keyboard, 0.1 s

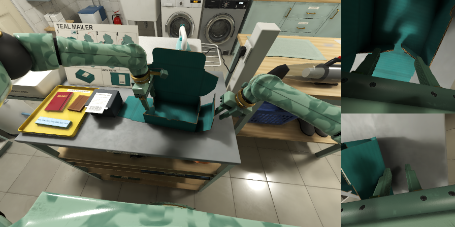R 206 478 349, -41 90 14, 89 43 -17, 29. L -92 450 408, 12 99 -1, -21 1 -98, 72. Base. Head 6 53. Camera 527, 0 80 60, 100 0 0

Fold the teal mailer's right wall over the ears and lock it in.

R> a1 r1
